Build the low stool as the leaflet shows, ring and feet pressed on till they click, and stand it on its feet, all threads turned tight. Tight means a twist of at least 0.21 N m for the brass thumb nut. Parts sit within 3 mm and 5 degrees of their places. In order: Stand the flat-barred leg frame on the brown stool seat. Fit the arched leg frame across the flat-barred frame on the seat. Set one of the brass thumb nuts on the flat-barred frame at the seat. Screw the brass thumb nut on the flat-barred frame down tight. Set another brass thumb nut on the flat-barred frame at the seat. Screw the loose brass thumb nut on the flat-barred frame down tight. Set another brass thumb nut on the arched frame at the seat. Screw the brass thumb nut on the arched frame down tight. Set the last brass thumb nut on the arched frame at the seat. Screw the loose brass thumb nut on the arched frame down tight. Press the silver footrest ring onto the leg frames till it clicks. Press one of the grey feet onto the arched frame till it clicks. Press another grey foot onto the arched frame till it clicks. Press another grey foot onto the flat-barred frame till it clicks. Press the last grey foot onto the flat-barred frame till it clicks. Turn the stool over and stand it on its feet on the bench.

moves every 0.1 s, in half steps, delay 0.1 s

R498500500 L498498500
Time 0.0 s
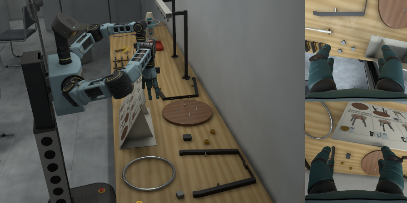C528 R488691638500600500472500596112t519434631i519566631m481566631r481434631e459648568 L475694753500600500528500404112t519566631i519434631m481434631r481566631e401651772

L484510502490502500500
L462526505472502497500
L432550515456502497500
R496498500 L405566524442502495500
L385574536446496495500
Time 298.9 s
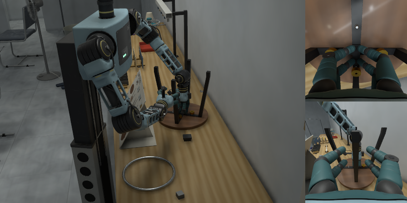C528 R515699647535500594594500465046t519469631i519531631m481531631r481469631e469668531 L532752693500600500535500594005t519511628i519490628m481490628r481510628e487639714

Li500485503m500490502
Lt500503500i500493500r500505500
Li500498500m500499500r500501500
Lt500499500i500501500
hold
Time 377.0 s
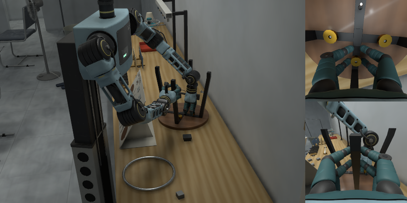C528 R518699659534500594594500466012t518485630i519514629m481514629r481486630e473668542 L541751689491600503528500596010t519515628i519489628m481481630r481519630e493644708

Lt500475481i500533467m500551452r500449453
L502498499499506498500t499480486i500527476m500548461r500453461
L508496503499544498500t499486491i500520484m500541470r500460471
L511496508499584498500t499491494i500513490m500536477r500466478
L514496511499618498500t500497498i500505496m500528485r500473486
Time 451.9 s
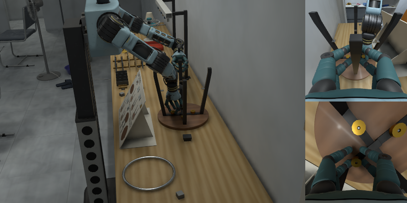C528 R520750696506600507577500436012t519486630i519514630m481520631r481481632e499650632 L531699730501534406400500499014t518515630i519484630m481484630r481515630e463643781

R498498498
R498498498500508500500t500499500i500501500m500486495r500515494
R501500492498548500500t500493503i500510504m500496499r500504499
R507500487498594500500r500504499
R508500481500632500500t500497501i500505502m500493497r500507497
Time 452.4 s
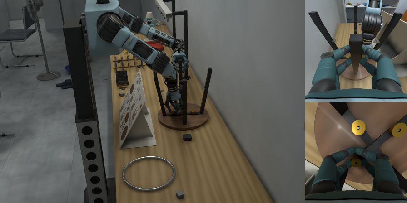C528 R520750696507600507573500432000t519490628i519507627m481519631r481481631e499650632 L531699730501534406400500499014t518515630i519484630m481484630r481515630e463643781

R507500477500650500500t500505498i500494497m500485494r500515494
R501500476500656500500t500509496i500487494m500480492r500520491
R497498474500656500500t500507497r500520492
R493498477500652498500i500493497r500519492
R490498479500644498500t500502499i500496498m500482493e478520500
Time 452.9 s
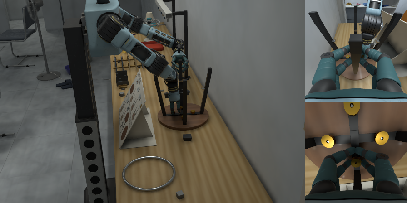C528 R522750692508600499485500401000t519492627i519505626m481518631r481482631e496653632 L531699730501534406400500499014t518515630i519484630m481484630r481515630e463643781

R486498481500630498500t500499501i500501500m500486495r500514495
R489498487500602500500t500493502i500509503m500495498r500505498
R495498494500526500500t500489503i500514505m500501500r500499500
R502498504500444500500t500490503i500513504r500499500
R509498511500382500500i500509503m500501501
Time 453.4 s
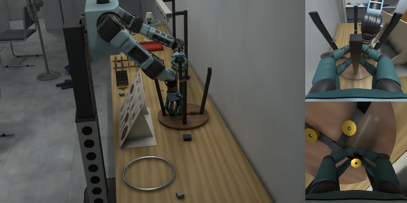C528 R520750689505600493419500441008t519486629i519511628m481519631r481481631e493656631 L531699730501534406400500499014t518514630i519484630m481484630r481515630e463643781

R510498515500354500500
R506498519500346500500
R500498520500346500500m500499500
R496498521500346500500
R492498519500344500500t500505500i500495500m500494500r500505500
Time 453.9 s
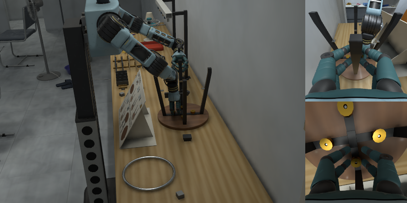C528 R522750692509600500497500400023t519480631i519519631m481521632r481479631e496653632 L531699730501534406400500499014t518515630i519484630m481484630r481515630e463643781

R488498517500344500500t500503499i500495499m500493498r500505499
R485498514502358500500t500507497i500488496m500487495r500512496
R492498503502438500500t500510496i500484493m500481492r500518493
R501498494502532500500t500509496i500485493m500480491r500519492
R506498485500606500500
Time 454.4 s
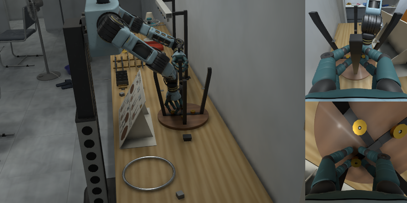C528 R520750696506600507580500440005t519488629i519509628m481518631r481481631e499650633 L531699730501534406400500499014t518515630i519484630m481484630r481515630e463643781

R508498481500642500500i500496498m500481492
R506498477500652500500t500496502i500505502m500490497r500510497
R501498476500654500500t500493503i500510504m500496499r500503499
R497498476500656500500
R493498477498656498500t500497501i500504502m500493498r500507498
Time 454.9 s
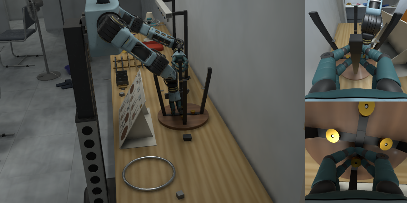C528 R522750693509600501507500400003t519488629i519507627m481518631r481481631e497653632 L531699730501534406400500499014t518515630i519484630m481484630r481515630e463643781

R488498479498658498500t500499500i500503501m500494498r500506498
R486498481498642498500t500497500i500505501m500498499r500502499
R491498491500562500500t500495501i500507502m500501500r500499500
R500498502500468500500
R507498511500394500500i500504501
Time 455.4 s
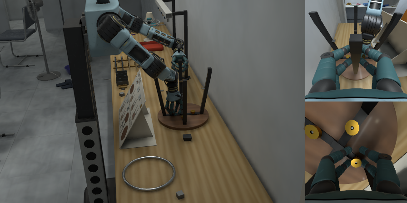C528 R520750689506600493422500437017t519483630i519516630m481520631r481480631e494655632 L531699730501534406400500499014t518514630i519484630m481484630r481515630e463643781

R510498515500358500500r500501500
R506498517500348500500
R502498518500348500500
R496498519500354500500
R494498517500360500500t500504500i500495500m500494499r500505500
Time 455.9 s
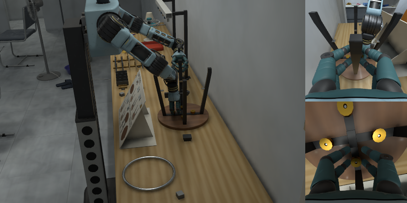C528 R522750692509600499497499400023t519480631i519519631m481521631r481479631e497652632 L531699730501534406400500499014t518515630i519484630m481484630r481515630e463643781

R489498513502372500500m500499500r500501500
R489498511502386500500t500504500i500496500r500501500
R491498507502420500500t500501499i500497498m500494498r500506498
R494498503t500504498i500491496m500487496r500513496
Rt500509496i500485493m500481492r500519492
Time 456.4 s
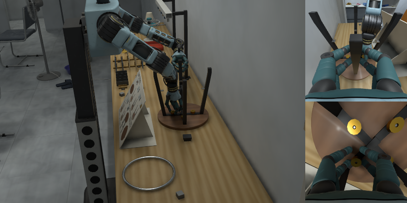C528 R520750696507600507573500431014t519484631i519515631m481520631r481480631e499650633 L531699730501534406400500499014t518515630i519484630m481484630r481515630e463643781

Ri500486494m500480492r500520492
hold
hold
R503498492500548500500t500496501i500505502m500491497r500509497e492510499
R506500485500598500500t500493503i500510504m500496499r500504499e486516498
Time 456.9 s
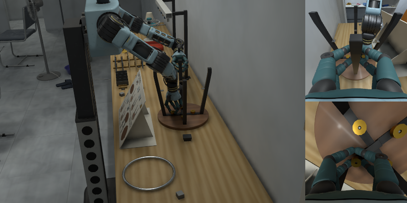C528 R520750696506600507578500437000t519491628i519503626m481518631r481481631e499650632 L531699730501534406400500499014t518515630i519484630m481484630r481515630e463643781

R508500481500636500500
R506500477500652500500t500501500i500501500m500489496r500512496
R501500476500656500500t500508497i500490496m500481493r500519493
R497500476500658500500t500509496i500487494m500480492r500520492
R493498477500652500500i500490496
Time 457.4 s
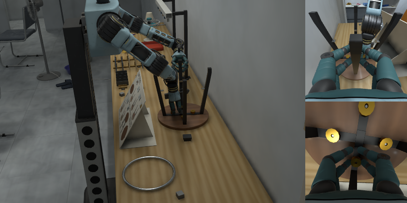C528 R522750693509600501507500400004t519488629i519509628m481518631r481481631e496653632 L531699730501534406400500499014t518514630i519484630m481484630r481515630e463643781

R490498479500644498500t500502498i500495497m500481492
R488498481498630498500t500499501i500501500m500486495r500515495
R489498487498602498500t500493502i500509503m500495498r500506498
R495498494500526500500t500490504i500515505m500501500r500499500
R504498504500444500500t500491503i500514505m500502500
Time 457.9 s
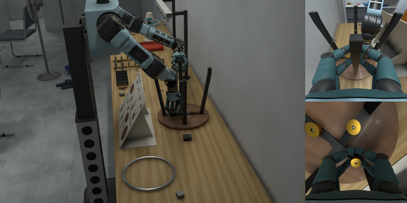C528 R520750689506600493423500437000t519489628i519506626m481518631r481481631e493656632 L531699730501534406400500499014t518515630i519484630m481484630r481515630e463643781

R509498509500382500500i500510503
R510498515500354500500
R504498520500348500500
R500498520500346500500
R496498521500346500500r500502500
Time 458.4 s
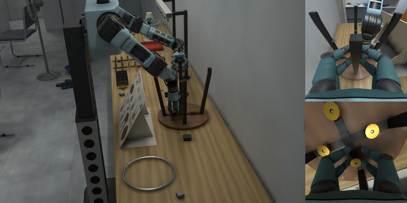C528 R522750691509600497476500403023t519481631i519519631m481521631r481479631e496654632 L531699730501534406400500499014t518515630i519484630m481484630r481515630e463643781

R494498519500344500500t500505500i500495500m500495500r500502500
R488500517500342500500t500501500i500499500m500499500
R485498514502358500500t500504499i500494498m500494498r500507498
R492498505502438500500t500507497i500489495m500488495r500514495
R501498494502532500500t500511495i500482492m500481492r500520492
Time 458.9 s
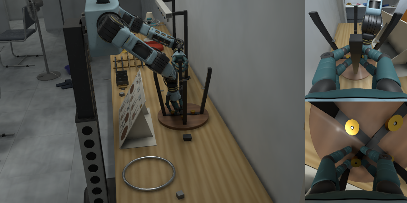C528 R520750696507600506573499431018t519483631i519517631m481520631r481480631e499650633 L531699730501534406400500499014t518515630i519484630m481484630r481515630e463643781

R508498485500606500500
R510498481500642500500i500491497
R506498477500652500500t500499500i500500501m500486495r500515494
R501496476500654500500t500493503i500510504m500496499r500505499
R497496474500656500500i500510504m500497500r500504499
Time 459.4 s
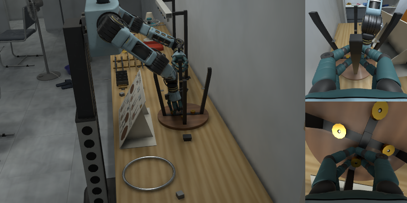C528 R521750694509600503528500404000t519491627i519504626m481518630r481481631e497652632 L531699730501534406400500499014t518515630i519484630m481484630r481515630e463643781

R493498475500656500500i500509503m500497499
R487498477500658500500t500497501i500506502m500498499r500503499
R486500481498642500500t500496501i500506502m500499500r500501500e478520502
R491498491498562498500t500496501i500506501m500501500r500501500e486512504
R500498502498468498500r500501500
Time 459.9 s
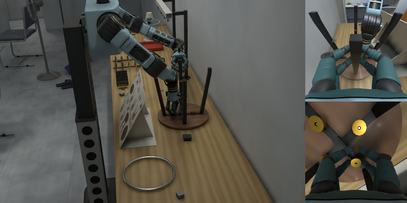C528 R520750689506600494429500429015t519484630i519515630m481519631r481480631e494655631 L531699730501534406400500499014t518515630i519484630m481484630r481515630e463643781

R507498511500394498500t500498500
R508500515500358500500
R506498517500348500500
R502498518500348500500
R498498518500352500500m500499500r500502499
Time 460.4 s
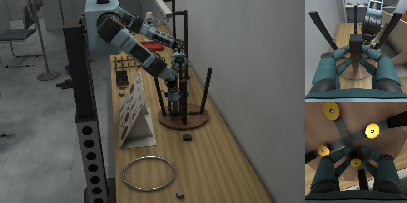C528 R521750691509600497476500403023t519480631i519520631m481521631r481479632e495654632 L531699730501534406400500499014t518515630i519484630m481484630r481515630e463643781

R494498517500360500500t500504500i500496500m500495500r500502499
R490498515500372500500
R487498511500388500500t500504500i500496500m500500499r500501499
R491498507502420502500t500501499i500498499m500496498r500506498
Rt500504498i500493497m500489496r500512496
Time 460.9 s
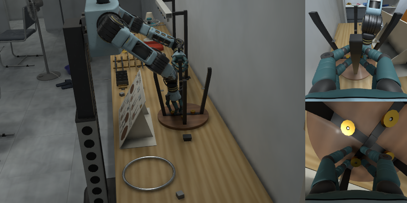C528 R521750695508600505564499423016t519484631i519516631m481520632r481478631e498651632 L531699730501534406400500499014t518515630i519484630m481484630r481515630e463643781

Rt500508496i500487494m500482493r500518494
R498498498500496500500t500509496i500485493m500479492r500520492
Ri500489495
Rt500503499i500495498
R500498496500526500500t500500501i500500501m500485495r500515495
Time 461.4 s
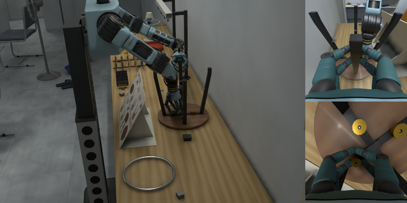C528 R520750696506600507578500437000t519491627i519504625m481518631r481481631e499650632 L531699730501534406400500499014t518515630i519484630m481484630r481515630e463643781

R505498491500572498500t500493503i500509504m500495499r500505499
R508498485500616498500i500510504m500496499r500504499
R508498481500644498500t500496501i500506502m500492498r500508498
R504500477500654498500t500504498i500495497m500484494r500515494
R501500476500658498500t500509496i500488494m500479492r500520492
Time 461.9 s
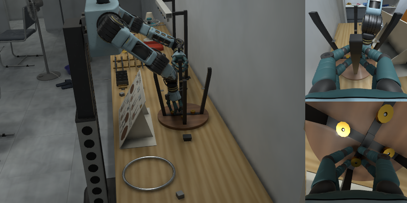C528 R521750694509600503538500407010t519485630i519512629m481519631r481480631e498652632 L531699730501534406400500499014t518514630i519484630m481484630r481515630e463643781

R495500476500656500500m500480492
R491498477500650500500t500504498i500493497
R488498479500638500500t500501500i500497499m500482493r500517493
R488498483500620498500t500496502i500505503m500489497r500510497
R491498491498566498500t500491504i500512505m500498500r500502500
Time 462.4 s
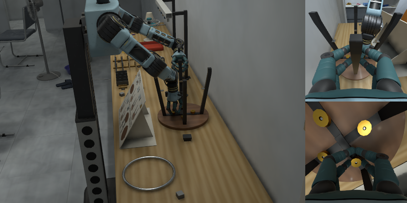C528 R521750690507600495447500416000t519492627i519504625m481519631r481481630e494655632 L531699730501534406400500499014t518515630i519484630m481484630r481515630e463643781

R500498500500484500500t500489503i500515505m500501500r500499500
R507498507500410500500t500492502
R510500513500366500500
R508498517500350500500
R504498520500346500500r500501500
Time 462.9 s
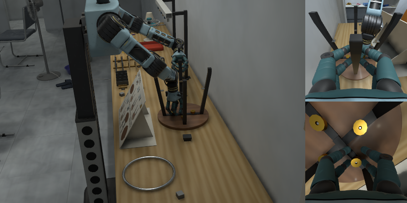C528 R521750690508600494446499416022t519481631i519519631m481520631r481479631e495654632 L531699730501534406400500499014t518515630i519484630m481484630r481515630e463643781

R498498520500346500500
R494498519500344500500
R490498517500344500500t500504500i500495500m500495500r500505500
R486498516502342500500r500501500
R487498510502394500500t500504500m500499500r500501500
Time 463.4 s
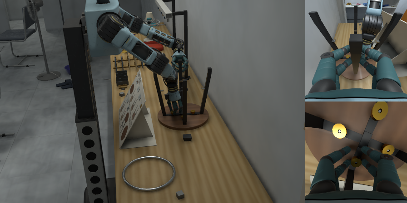C528 R521750695509600503548499412022t519481631i519519631m481521631r481479631e498651633 L531699730501534406400500499014t518515630i519484630m481484630r481515630e463643781

R496498500502486500500t500501499i500497499m500495498r500505498
R505498489500574500500t500504498i500492497m500488496r500513496
R510498483500628500500t500508496i500485493m500481492r500519492e484518498
R508498479500648500500t500509496i500485493m500480492r500520492
R506498477500654500500i500490495
